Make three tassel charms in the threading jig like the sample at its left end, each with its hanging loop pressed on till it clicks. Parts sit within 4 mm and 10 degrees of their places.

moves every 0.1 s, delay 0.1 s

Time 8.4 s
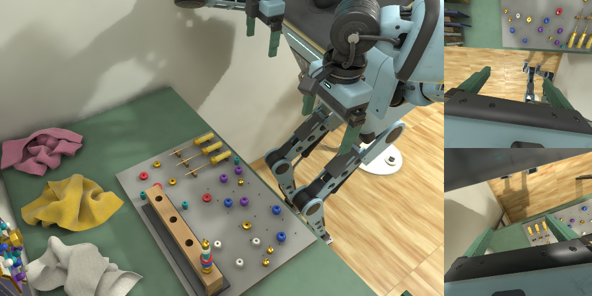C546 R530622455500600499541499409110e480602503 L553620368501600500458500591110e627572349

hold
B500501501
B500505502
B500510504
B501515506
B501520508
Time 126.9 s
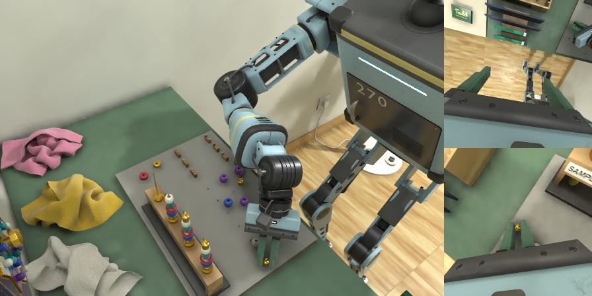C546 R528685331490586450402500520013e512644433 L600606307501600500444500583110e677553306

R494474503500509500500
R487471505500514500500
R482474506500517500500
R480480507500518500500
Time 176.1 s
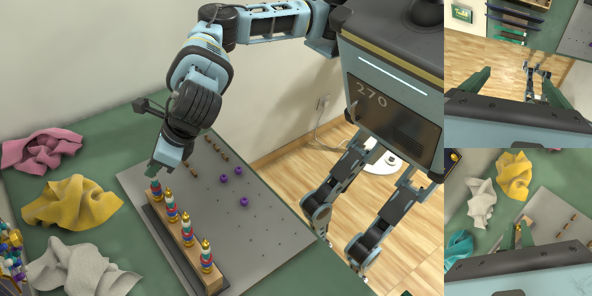C546 R464647365449586505510500600013e500601440 L600605307501600500444500583110e677553306

hold
hold
hold
R499502500
R499500500
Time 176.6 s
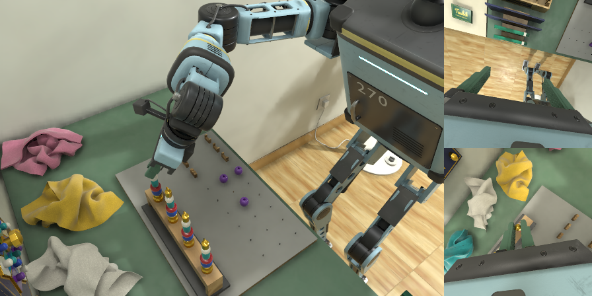C546 R465647365448586505509500600013e500601440 L600606307501600500444500583110e677553305

R500498500
R500496500
R500495500
hold
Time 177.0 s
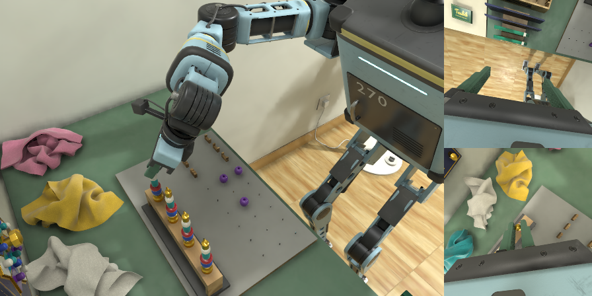C546 R464646365449586505510500600013e500601440 L600606307501600500444500583110e677553306

hold
R500499500
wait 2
R500503500
R500505500500500500515
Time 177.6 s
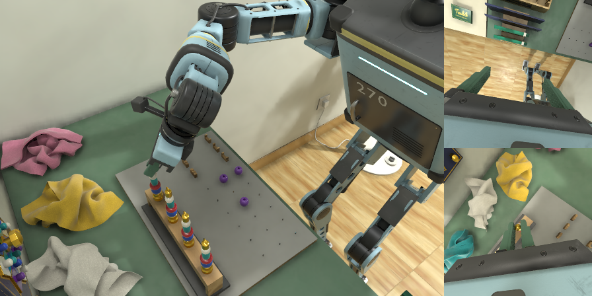C546 R464646365449586505510500600013e500601440 L600606307501600500444500583110e677553306

R500504500500500500513
hold
hold
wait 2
R510497500
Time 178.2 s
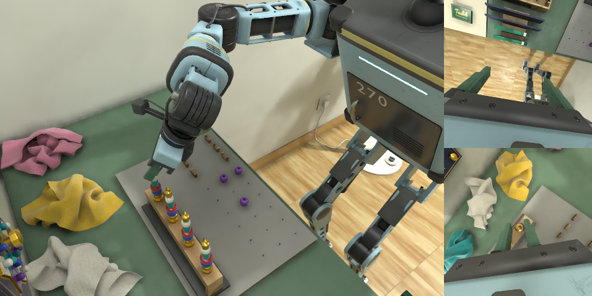C546 R464647365449586505510500600026e500601440 L600606307501600500444500583110e677553306

R521493498500500500534
R533484496
R541477496
R543470495e505481492
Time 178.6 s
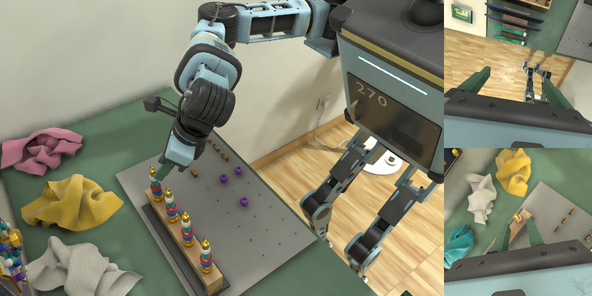C546 R475642364449586505509500600049e501598439 L600606307501600500444500583110e677553306

R540470496e508470490
R532475497e509469493 Le500501500
R523481498e508474496
R512492499e505486497
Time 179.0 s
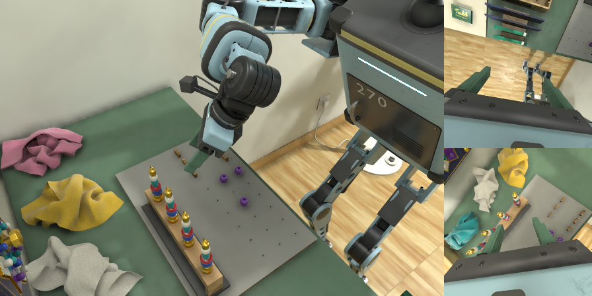C546 R489632363448585505509500600060e503589437 L600605307500600500444500583110e677554306

hold
hold
hold
hold
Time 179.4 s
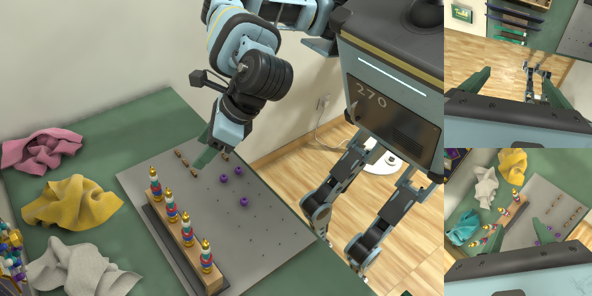C546 R492630362449586505510500600060e504586436 L600606307501600500444500583110e677554306

hold
hold
hold
hold
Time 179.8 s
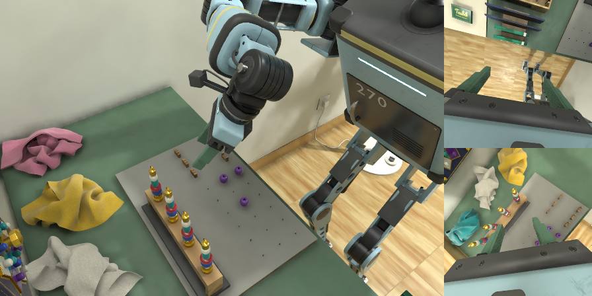C546 R492630362449586505510500600060e504586436 L600606307501600500444500583110e677554306

hold
hold
hold
hold
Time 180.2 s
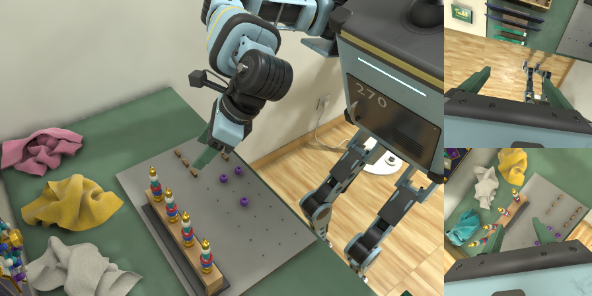C546 R492630362449586505510500600060e504586436 L600606307501600500444500583110e677554306

done
